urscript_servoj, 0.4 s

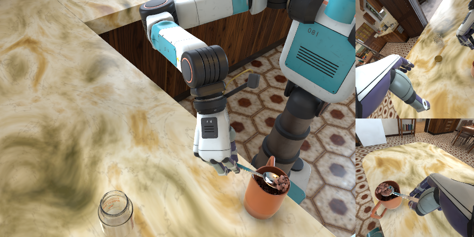R joints 75 32 -70 108 80 -69 49, 455 57 131, -40 28 -87, 80 56 -19, 7, tips 14 36 122, 23 60 122, 6 56 122, -8 29 64, -17 31 57. L joints 86 67 -54 100 90 -82 3, 526 312 285, 0 0 -100, -87 50 0, 93, tips 15 10 122, 21 -103 119, 4 -105 123, -13 -106 119, -28 -102 98. Torso joints 426. Camera 810 234 658, -48 -48 -73, -75 65 6
servoj([1.3130, 0.5505, -1.2217, 1.8808, 1.3892, -1.1979, 0.8486]) # right
rq_move(237) # right
set_thumb([0.014, 0.036, 0.122]) # right
set_index([0.023, 0.060, 0.122]) # right
set_middle([0.006, 0.056, 0.122]) # right
set_ring([-0.008, 0.029, 0.064]) # right
set_little([-0.017, 0.031, 0.057]) # right
servoj([1.4968, 1.1630, -0.9464, 1.7426, 1.5783, -1.4394, 0.0486]) # left
rq_move(0) # left
set_thumb([0.015, 0.010, 0.122]) # left
set_index([0.021, -0.103, 0.119]) # left
set_middle([0.004, -0.105, 0.123]) # left
set_ring([-0.013, -0.106, 0.119]) # left
set_little([-0.028, -0.102, 0.098]) # left
set_torso([0.426])

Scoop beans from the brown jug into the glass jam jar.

servoj([1.2864, 0.5704, -1.2019, 1.8654, 1.4274, -1.1703, 0.8109]) # right
rq_move(255) # right
set_thumb([0.016, 0.052, 0.116]) # right
set_index([0.022, 0.053, 0.120]) # right
set_middle([0.006, 0.052, 0.121]) # right
set_ring([-0.008, 0.029, 0.062]) # right
set_little([-0.016, 0.031, 0.058]) # right
